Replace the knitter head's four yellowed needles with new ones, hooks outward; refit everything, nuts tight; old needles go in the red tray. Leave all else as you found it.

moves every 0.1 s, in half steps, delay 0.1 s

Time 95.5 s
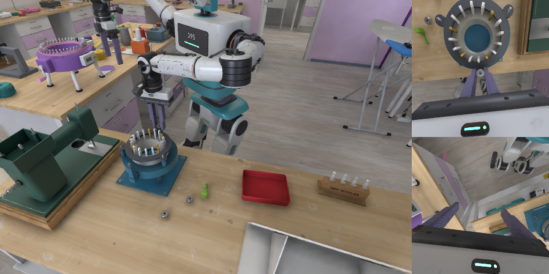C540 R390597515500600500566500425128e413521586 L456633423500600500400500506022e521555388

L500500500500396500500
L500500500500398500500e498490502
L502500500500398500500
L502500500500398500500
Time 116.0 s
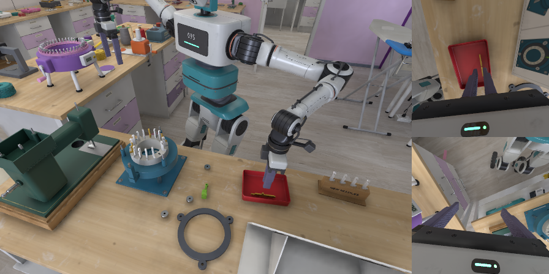C540 R390597515500600500566500425128e413521586 L560651369500600499482499402016e611574420

L618460517502508500500e533510579
L620464516500508498500e525506572
L622464516500510498500e520502565
L622462516502510498500e516492556
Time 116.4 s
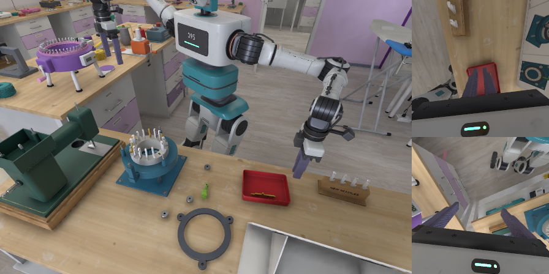C540 R390597515500600500566500425128e413521586 L589641373499600500475499403016e620577442

L618464517502508498500e512488547
L616464517500508498500e508490539
L611470516500508498500e506488529
L586500511500506498500e502498520
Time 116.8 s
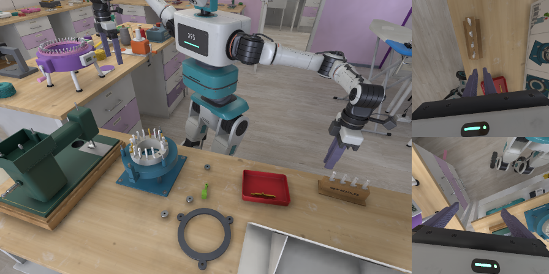C540 R390597515500600500566500425128e413521586 L614633377499600500468500405016e622574451

L555528507500504498500
L527536503
L508528500
L500514500
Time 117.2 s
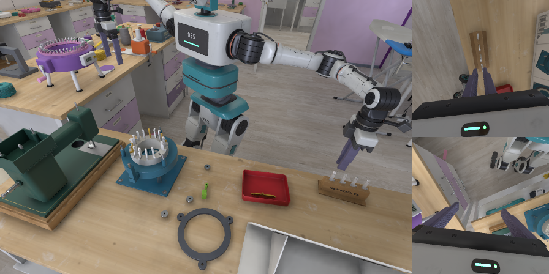C540 R390597515500600500566500425128e413521586 L622639378500600500467500406016e622576453

hold
L500502498
hold
hold
